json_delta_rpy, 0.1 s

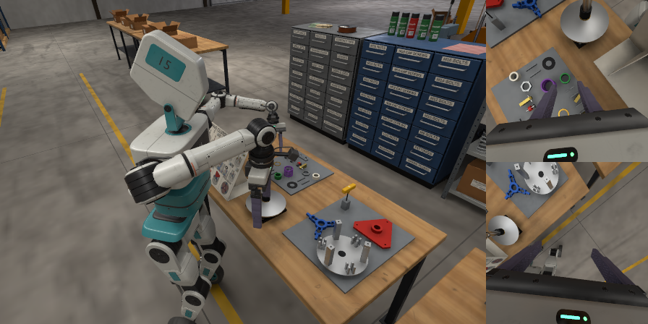R 446 -243 1185, 0 0 -100, 0 -100 0, 128. L 369 472 928, 15 -40 -90, -93 -36 1, 53. Base. Camera 583 -875 1789, -24 80 -56, 97 26 -5

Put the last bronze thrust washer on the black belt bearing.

{"left": {"position": {"x": 0.3, "y": 21.2, "z": -13.6}, "rotation": {"roll": 0.0, "pitch": -0.3, "yaw": -1.1}}}
